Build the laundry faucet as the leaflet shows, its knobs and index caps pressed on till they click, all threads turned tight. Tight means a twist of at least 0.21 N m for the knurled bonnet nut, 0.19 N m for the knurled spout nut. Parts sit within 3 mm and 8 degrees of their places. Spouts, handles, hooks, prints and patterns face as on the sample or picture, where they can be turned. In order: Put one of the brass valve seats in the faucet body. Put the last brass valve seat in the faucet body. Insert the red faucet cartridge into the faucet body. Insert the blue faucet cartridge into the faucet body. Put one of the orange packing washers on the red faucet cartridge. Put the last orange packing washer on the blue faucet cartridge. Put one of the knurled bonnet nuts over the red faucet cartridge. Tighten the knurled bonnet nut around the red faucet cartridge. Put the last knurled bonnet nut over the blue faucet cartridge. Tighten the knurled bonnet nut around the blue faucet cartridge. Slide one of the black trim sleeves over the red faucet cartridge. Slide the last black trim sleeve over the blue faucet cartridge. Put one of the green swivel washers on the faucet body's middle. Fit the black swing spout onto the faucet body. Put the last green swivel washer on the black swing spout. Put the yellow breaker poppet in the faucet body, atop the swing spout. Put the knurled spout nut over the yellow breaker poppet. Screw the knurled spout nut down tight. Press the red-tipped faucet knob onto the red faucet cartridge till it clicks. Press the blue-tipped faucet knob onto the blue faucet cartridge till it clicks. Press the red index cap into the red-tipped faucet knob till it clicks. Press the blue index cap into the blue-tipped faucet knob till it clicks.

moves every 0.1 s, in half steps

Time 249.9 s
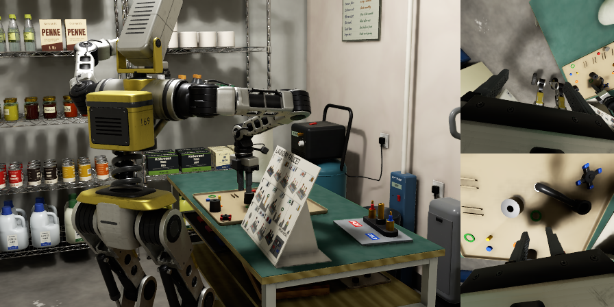C512 R507634729501600500562500422034e550550675 L421551807500600500591500459110e365509763

R404528535499496503500
R412532528
R423534519
R446534512501498502500e470522539
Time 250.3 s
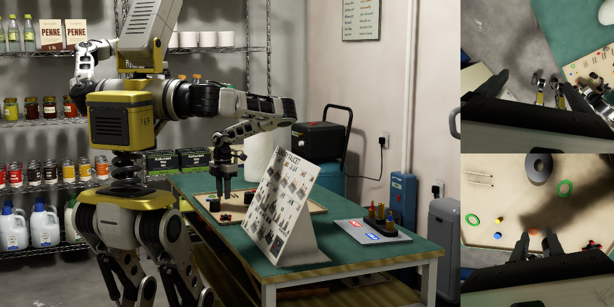C512 R489641734500600500563500423034e541558691 L421551807500600500591500459110e365509763

R473532505
R491524501
R497514499
hold
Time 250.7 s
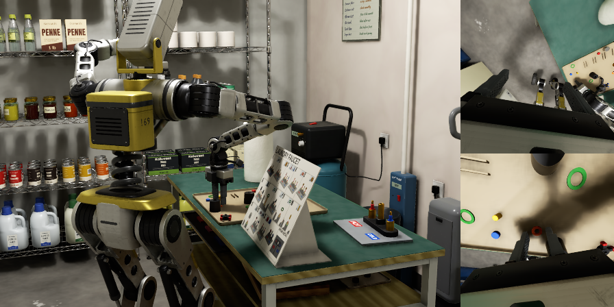C512 R486646734500600500564500423034e538560694 L421551806500600500591500459110e365509763

hold
R500500500
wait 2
R500508500
R500516500
R500518500
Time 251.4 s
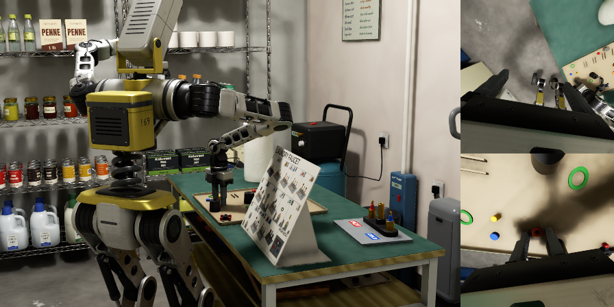C512 R486648734500600500564500423034e538561694 L421551806500600500591500459110e365509763

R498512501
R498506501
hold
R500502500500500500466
